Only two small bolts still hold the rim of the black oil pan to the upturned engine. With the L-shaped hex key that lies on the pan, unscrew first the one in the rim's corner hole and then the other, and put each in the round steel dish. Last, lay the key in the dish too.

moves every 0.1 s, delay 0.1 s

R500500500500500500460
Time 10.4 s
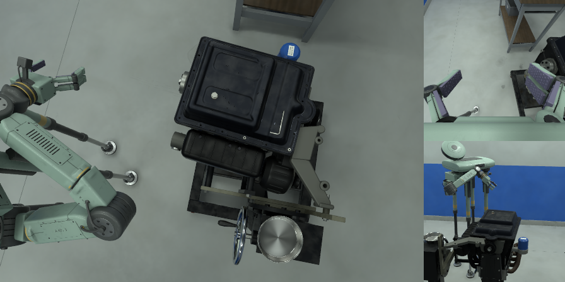C580 R389695342526564572595495470120e434684237

R509501497500501500460
R523502492500502500460
R539502487501504500460
R551503482501505501460
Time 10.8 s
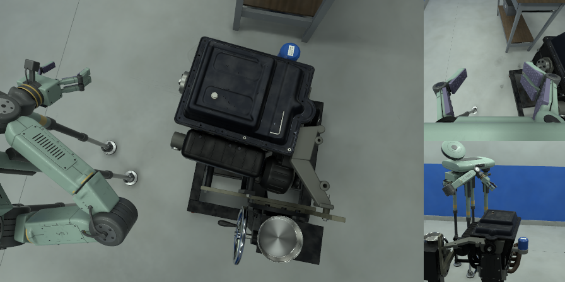C580 R398695339528563572594495467096e435687230

R558504480501506501460e505526460
R563504479501506500460e502527462
R564504478500507500460e500524462
R563504478500507500460e498522466
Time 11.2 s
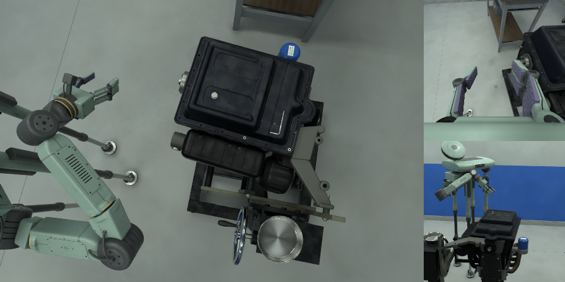C580 R424697330534563570591497459060e436699213

R562504479501507500460
R563504479501507500463
R562504479500507500500
R563504479500507500500
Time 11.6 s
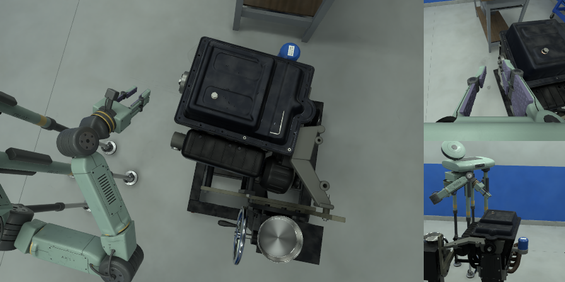C580 R451699320540563567587498450024e434706201

R562505479501506500500e496514486
R564504478501507500500e498515490
R563504478501507500500
R562503479501507500500
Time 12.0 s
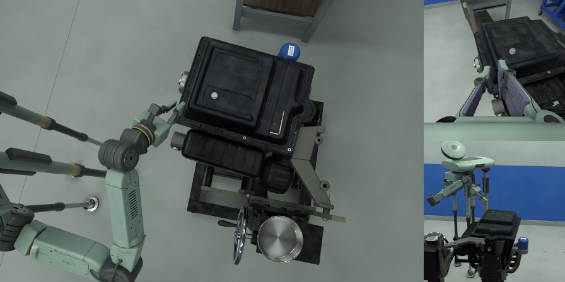C580 R478701310546562564582499442014e433711197

R561504479501506500500
R561504480501506500500
R553504482500506500500
R541502487500505500500
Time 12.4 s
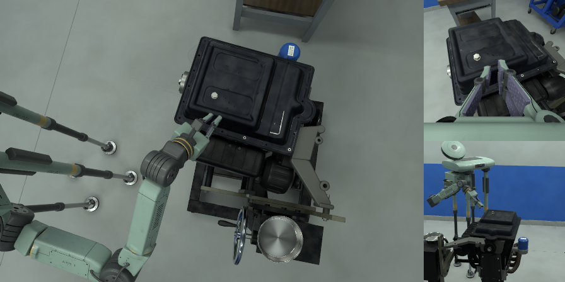C580 R503703301550562560577500436014e433711197

R526501492500504499500
R511500497
hold
hold
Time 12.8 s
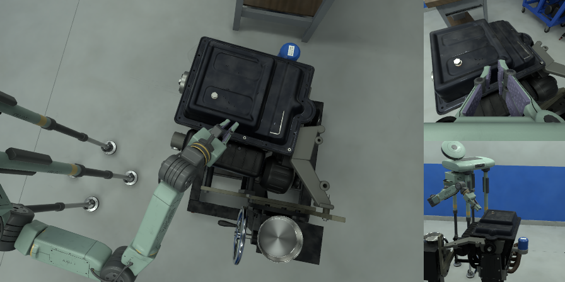C580 R510703298553562558574500433014e433711198

hold
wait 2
R500499501
hold
hold
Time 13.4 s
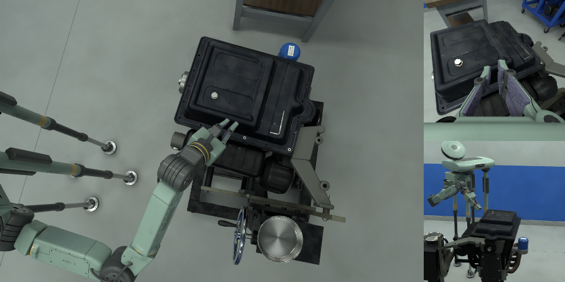C580 R510703299553562558574500433014e433711198

R501500500
R512503500501501499500
R525506499502504499500
R538509499503506498500e504508514
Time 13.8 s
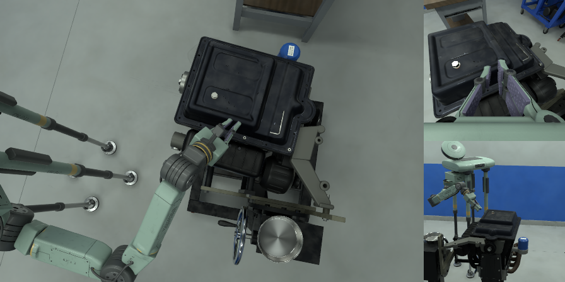C580 R515704299555561558573500431014e434711200

R547510498503507497500
R551512498503508497500
R550512498503508496500
R546514499503507496500
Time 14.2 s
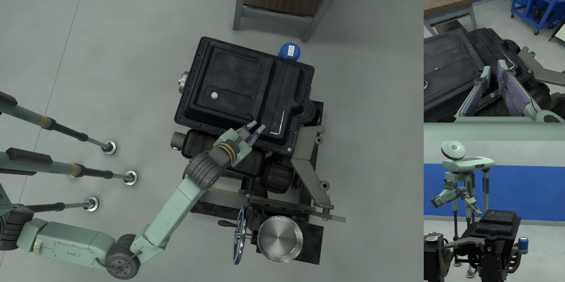C580 R535708297563556554565500424014e436713209

R540515499502505497500
R531514498501503499500
R524514499
R517512500
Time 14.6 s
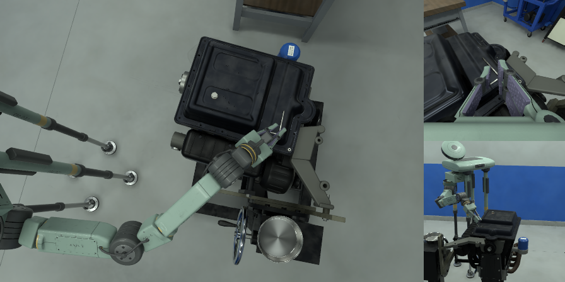C580 R549714297566554552562501421014e438713217

R512510500
R506505499
hold
hold
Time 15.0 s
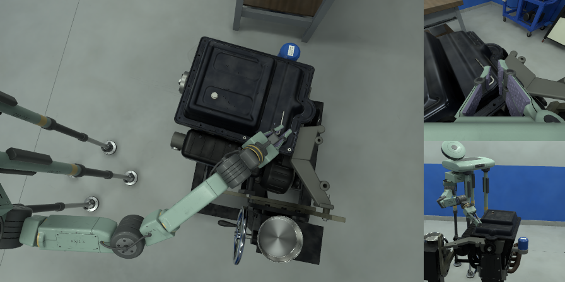C580 R552717297566553552562501421014e438713220

hold
hold
hold
R501500500
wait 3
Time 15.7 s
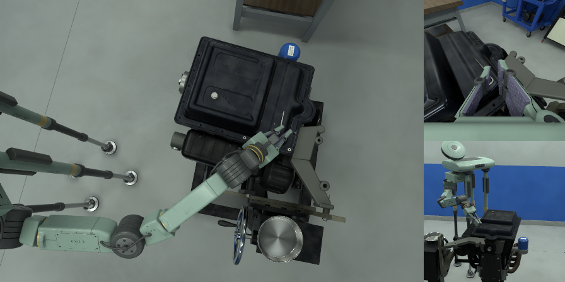C580 R553717296567553552562500421014e438713220

hold
R500502500
R500503500500500499500
R500504500
R500503500
R499503501
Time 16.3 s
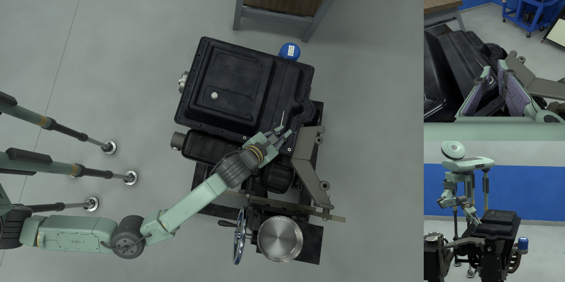C580 R553718297567553552562500421014e438714220

R499505501
R500500500
hold
hold
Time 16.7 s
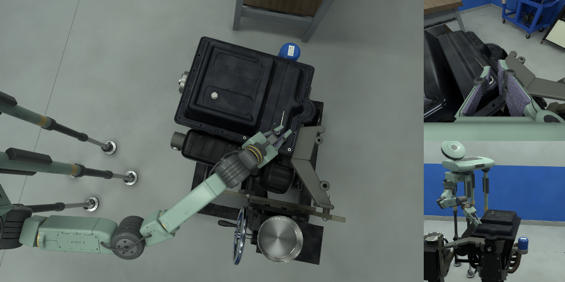C580 R553718297567553552561499421014e438714220

hold
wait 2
R499500501
R499500502500501501500
R497499504
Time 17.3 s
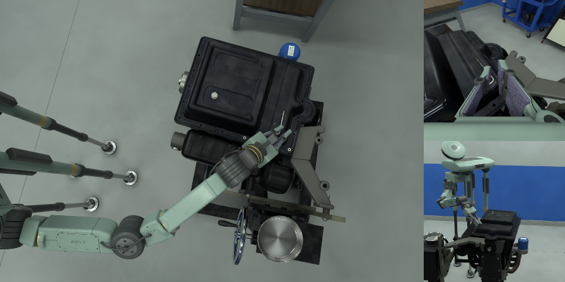C580 R552718297567553552561500421014e438713220

R495499506
R494500507
R495501507
R495501507
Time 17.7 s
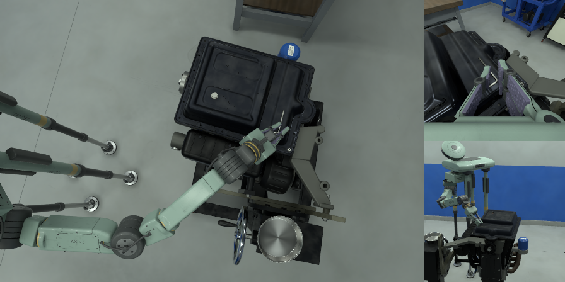C580 R550718300567553552561500421014e438714220

R494500507
R494500507
R494500508
R495501508
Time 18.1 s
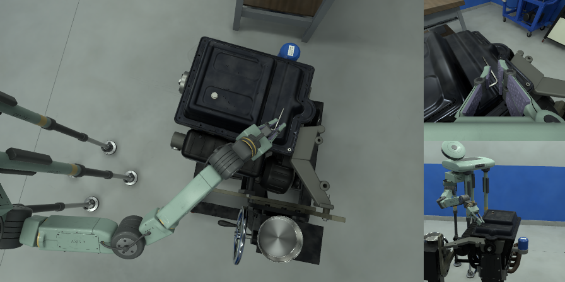C580 R548718303567553551561500421014e438714220

R494500508
R494500507
R495500506
R497501504
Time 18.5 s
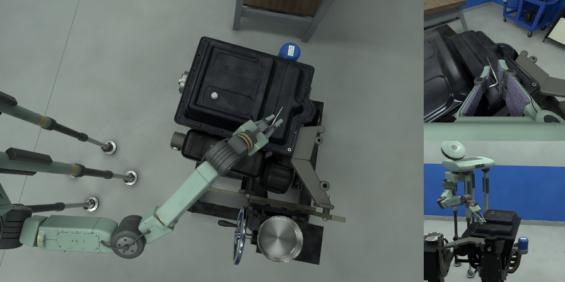C580 R545718306567553552561500421014e438714220

hold
hold
R500500500
hold
R500499500
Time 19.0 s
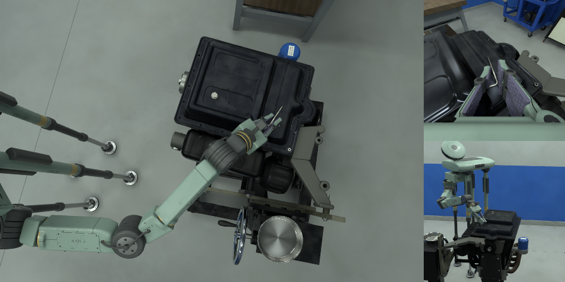C580 R545718306567553552561500421014e438714220

R501497499
R501495500
R501494504500501500500
R502494509500502500500
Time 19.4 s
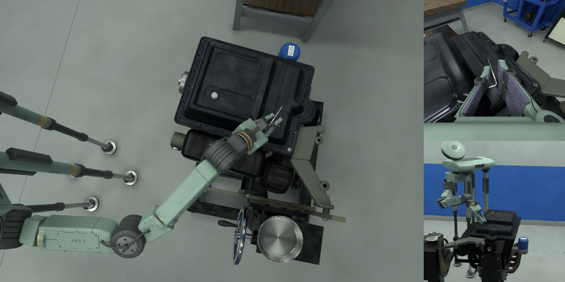C580 R545716307567553551560500420014e438713221

R503495516499505501500
R505496521499508502500
R505497525498509502500
R505500525498510502500
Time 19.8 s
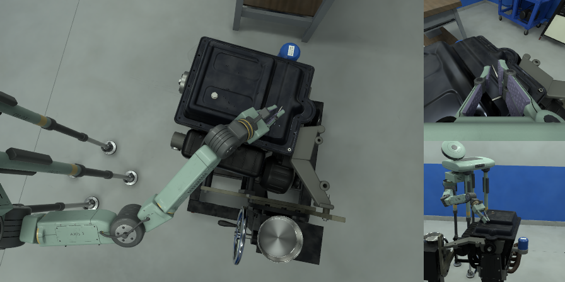C580 R548715315570556544553500415014e438708232

R504502520499509502500
R503505515499507501500
R502506507499504501500
R500506504
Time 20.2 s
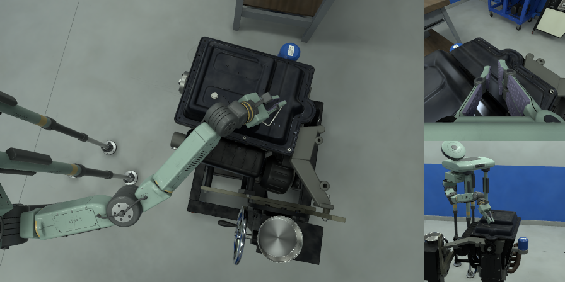C580 R549716322573558536544500410014e437704244

R500504500
R500503500
R502502498501501499500
R504501497501502498500
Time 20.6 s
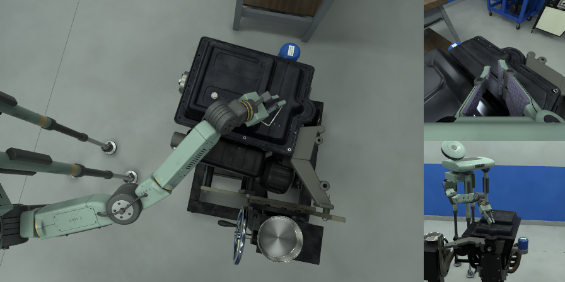C580 R549718321574558535543500410014e437705244

R508501495501502497500
R510500495
R510500492501500498500
R510499492502500497500
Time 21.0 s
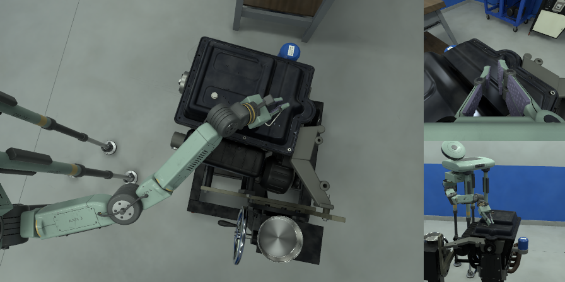C580 R553718319576555535542500409014e437705243

R510501490501500497500
R509500490501500497500
R508500489
R508501489
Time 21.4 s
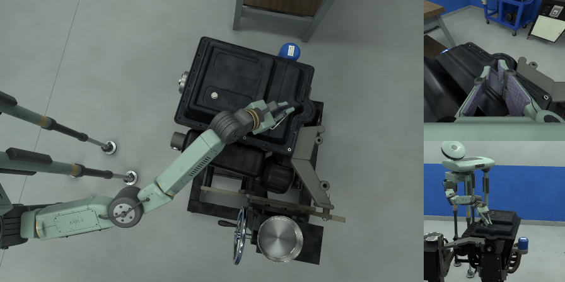C580 R557718315578551536541500409014e438707241

R506500489
R505499488
R504500488
R503501487500499500500
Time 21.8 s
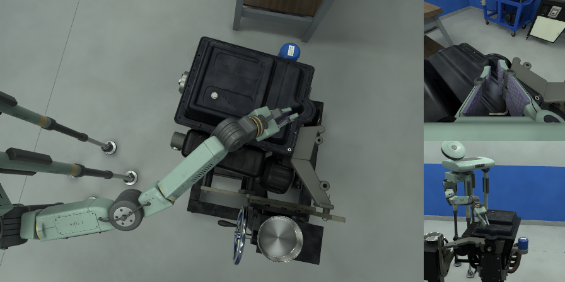C580 R559718310578551536541500409014e438707239

R501501488500497500500
R500500487500495500500
R499500487500494500500
R497500487500494500500
